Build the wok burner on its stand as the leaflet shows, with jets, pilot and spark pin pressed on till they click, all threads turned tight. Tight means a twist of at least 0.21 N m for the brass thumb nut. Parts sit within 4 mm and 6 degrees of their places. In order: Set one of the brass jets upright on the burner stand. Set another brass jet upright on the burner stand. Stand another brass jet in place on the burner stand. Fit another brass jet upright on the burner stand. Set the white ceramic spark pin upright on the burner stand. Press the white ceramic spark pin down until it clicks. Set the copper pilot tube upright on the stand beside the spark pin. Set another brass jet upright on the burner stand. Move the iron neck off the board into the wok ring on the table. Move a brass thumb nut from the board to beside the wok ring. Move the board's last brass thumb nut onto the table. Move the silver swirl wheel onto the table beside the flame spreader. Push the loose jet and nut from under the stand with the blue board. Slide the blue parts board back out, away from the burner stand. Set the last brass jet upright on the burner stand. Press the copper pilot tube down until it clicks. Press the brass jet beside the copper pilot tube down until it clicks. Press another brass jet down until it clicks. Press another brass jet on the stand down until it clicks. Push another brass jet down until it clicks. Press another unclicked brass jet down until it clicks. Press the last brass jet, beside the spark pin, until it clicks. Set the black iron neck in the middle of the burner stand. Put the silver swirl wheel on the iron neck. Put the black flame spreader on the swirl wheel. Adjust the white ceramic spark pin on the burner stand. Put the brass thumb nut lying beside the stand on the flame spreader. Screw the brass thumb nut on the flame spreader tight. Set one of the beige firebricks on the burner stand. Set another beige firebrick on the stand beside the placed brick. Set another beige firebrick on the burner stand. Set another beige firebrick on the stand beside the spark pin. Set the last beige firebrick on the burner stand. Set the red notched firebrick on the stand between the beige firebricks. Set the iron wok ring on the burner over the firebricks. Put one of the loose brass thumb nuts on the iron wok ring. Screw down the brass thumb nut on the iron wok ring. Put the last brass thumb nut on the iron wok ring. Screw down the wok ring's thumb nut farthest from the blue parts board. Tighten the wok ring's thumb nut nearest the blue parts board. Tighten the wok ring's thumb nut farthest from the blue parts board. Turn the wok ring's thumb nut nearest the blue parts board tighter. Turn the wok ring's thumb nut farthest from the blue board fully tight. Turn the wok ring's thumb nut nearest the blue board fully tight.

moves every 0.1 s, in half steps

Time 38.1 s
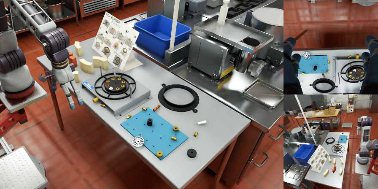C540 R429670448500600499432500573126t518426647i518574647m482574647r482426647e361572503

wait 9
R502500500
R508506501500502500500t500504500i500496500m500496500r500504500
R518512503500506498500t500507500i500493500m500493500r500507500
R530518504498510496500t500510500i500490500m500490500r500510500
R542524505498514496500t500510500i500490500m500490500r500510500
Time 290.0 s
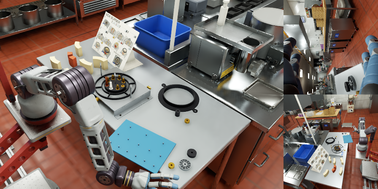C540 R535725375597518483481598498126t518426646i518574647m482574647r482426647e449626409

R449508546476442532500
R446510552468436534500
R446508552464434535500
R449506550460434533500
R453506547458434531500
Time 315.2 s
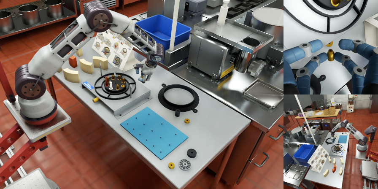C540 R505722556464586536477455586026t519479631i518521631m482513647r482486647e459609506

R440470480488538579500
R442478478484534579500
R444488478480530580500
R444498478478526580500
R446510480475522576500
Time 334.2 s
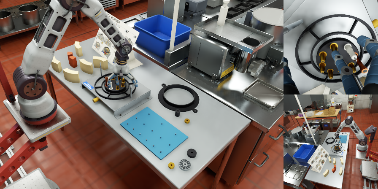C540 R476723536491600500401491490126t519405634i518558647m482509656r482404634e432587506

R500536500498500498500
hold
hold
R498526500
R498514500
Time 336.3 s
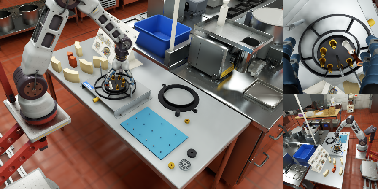C540 R476717536491600499401491490126t519426647i518574646m482574647r482426647e428584504

Rm500503499
R500492500t500505500i500496500m500496500r500504500
R502476500t500508500i500493500m500492500r500507500
R512450497500510500500t500510500i500490500m500490500r500510500
R527428490498524498500t500510500i500490500m500490500r500510500
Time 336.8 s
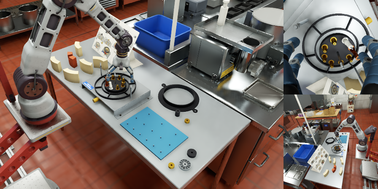C540 R477709536492600500400492495114t519435647i518565647m482566647r482435647e426582502

R549432479496544498500t500508500i500489500m500489500r500510500
R574460469494566498500t500506500i500489500m500489500r500510500
R590488462494580498500t500505500i500489500m500489500r500510500
R593498459494584496500t500505500i500489500m500489500r500510500
R594500461494584496500t500506500i500489500m500489500r500510500
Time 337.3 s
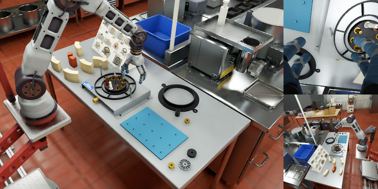C540 R499701527494600500418495557088t519445647i518549647m482549647r482450647e431583497

R594502461494584496500t500507500i500488500m500489500r500511500
R592502462496584496500t500508500i500488500m500489500r500511500
R592500462496582496500t500509500i500488500m500488500r500511500
R594500461496582496500t500509500i500488500m500488500r500511500
R594502461496584496500t500509500i500488500m500488500r500511500
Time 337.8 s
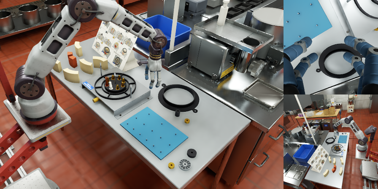C540 R521701518496600500474499597061t518457647i518534647m482534647r482464647e446592494

R592502462496584496500t500508500i500488500m500488500r500512500
R592502462498584496500t500509500i500494500m500493500r500512500
R592500462498584496500t500510500i500494500m500494500r500506500
R594500461498584496500t500511500m500496500r500505500
R594504461498584496500t500511500
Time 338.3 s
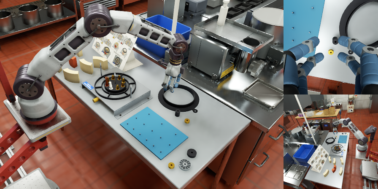C540 R549701506498600500556501583032t518473647i518521647m482522647r482478647e461606490

R594510461500584498500t500506498i500490497m500490497r500511497
R580536468500572498500t500517493i500473488m500473488r500528488
R555578478500550498500t500502500i500501500m500501500r500499500
R529606488500528496500t500499502
R512616493500512498500
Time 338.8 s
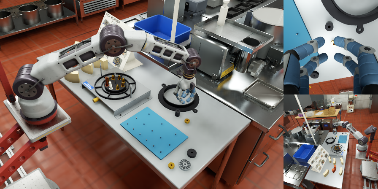C540 R564719500500600500588500547019t518481646i518516645m482517646r482483646e475626487

R502596498
R500568500
R498536502
hold
R500502500
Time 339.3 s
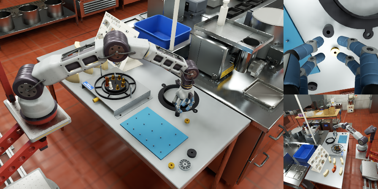C540 R564732500500600500588500547024t518480647i518520646m482520646r482480647e478633488

hold
hold
R494508506
R489518513
R483530519
R481538521
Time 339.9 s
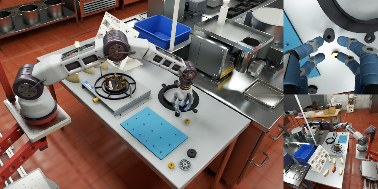C540 R562735502500600500588500547024t518480647i518520646m482520646r482480647e478633489

R487538517
R494534506
R498528502
R500522500
R500512500
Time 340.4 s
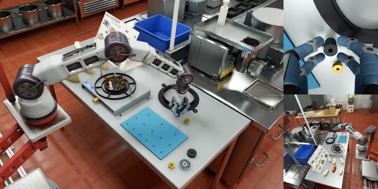C540 R560743505500600500588500547024t518480647i518520646m482520646r482480647e479636491

hold
hold
Rt500502500i500499500m500499500r500502500
Rt500505500i500496500m500495500r500505500
Rt500505500r500505500
Rt500505500i500496500m500495500r500505500
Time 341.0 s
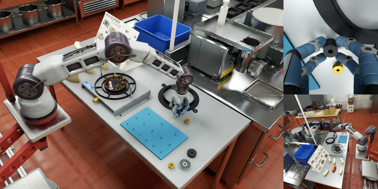C540 R560744505500600500588500547016t518485647i518517646m482516646r482484647e479637491

Rt500505500i500496500m500495500r500505500
Rt500505500i500496500m500495500r500505500
Rt500505500i500496500m500495500r500505500
Rt500505500i500496500m500495500r500505500
Rt500505500i500496500m500495500r500505500
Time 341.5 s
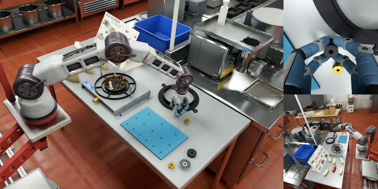C540 R560744505500600500588500547004t519492647i518512647m482510647r482490647e479637491

Rt500500499i500495500m500495500r500506500
Rt500498500i500495500m500499500
Rt500498500i500495500m500501500
Rt500501500i500498499m500497499r500503499
Rt500519490i500475485m500472484r500527483
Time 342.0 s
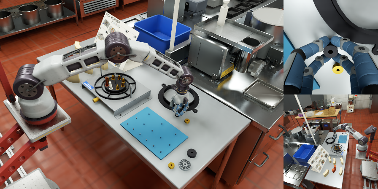C540 R560744505500600500588500547000t519492647i518507647m482508647r482494647e479637491

Rt500534476i500456462m500453461r500546460
Rt500541464i500449444m500447441r500552440
Rt499538466i500452448m500450444r500550443
Ri500453449
Rm500450445
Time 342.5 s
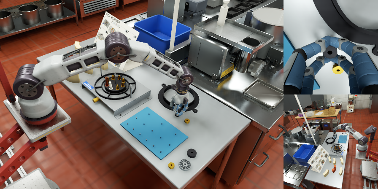C540 R560744505500600500588500547000t520496644i518502643m482503644r482498645e479637491

hold
hold
R498482500
R492462505
R465446518498492498500
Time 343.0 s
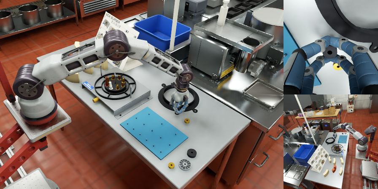C540 R560741505500600500588500547000t520496644i518503643m482503644r482497645e478634491

R434442537498482500500
R407444551500476500500
R396454555500474502500m500451446
R390456558498474502500i500454450
R390456558498474502500
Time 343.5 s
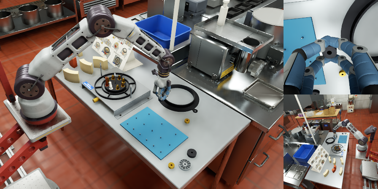C540 R533726519500600499575501566000t521496644i518501643m482503644r482497645e462610497

R390456558500472500500
R390458560500472500500
R390456560498472502500
R392456558498472502500t497539466i500454451
R392456558500474502500
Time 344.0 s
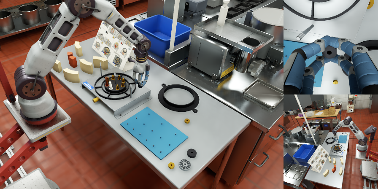C540 R503715534501600498556501583000t520495645i518502643m482503644r482497645e442592503

R390458560500474502500
R390458560500472502500
R392458558500472504500
R396458555498474504500
R405466551498478502500
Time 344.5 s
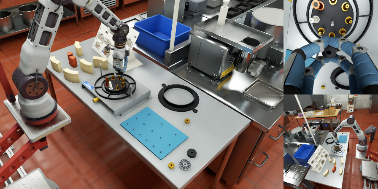C540 R474704549500600497534502594000t520494645i518501642m482503644r482497645e421581506

R436490535500484502500
R467512518500492502500
R490516507
R498506502
hold
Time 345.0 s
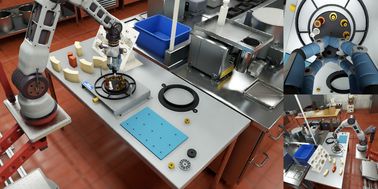C540 R468706553500600497529503596000t520494645i518501642m482503644r482497645e417580507

hold
Rr500551442
hold
R500502502498500500500
R502508502494500500500
R502514502492500501500
R502518502494500500500
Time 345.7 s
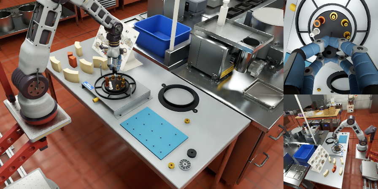C540 R468707553500600494529506596000t520494645i518501642m482503644r482497645e418581509

R500518500
R500518500
R500514500
R500508500
hold
